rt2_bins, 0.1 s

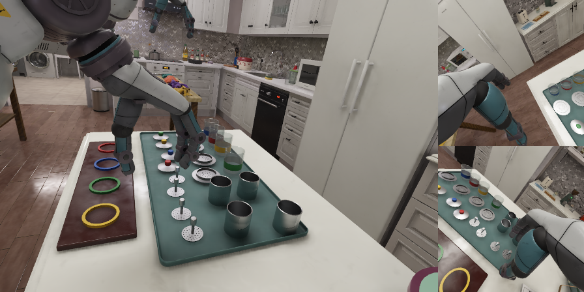R 666 -423 159, 0 0 -100, 98 19 0, 74, tips 21 11 153, 30 105 155, 6 105 154. L 818 188 384, 0 0 -100, -100 0 0, 119, tips 22 14 152, 30 -130 154, 6 -130 154. Camera 607 -797 353, 39 83 -39, 92 -38 11

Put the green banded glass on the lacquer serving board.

0 142 141 127 128 128 131 95 128 128 128 128 128 128 128 128 128 128 128 128 128 128 128 0 128 128 128 128 128 128 128 128 128
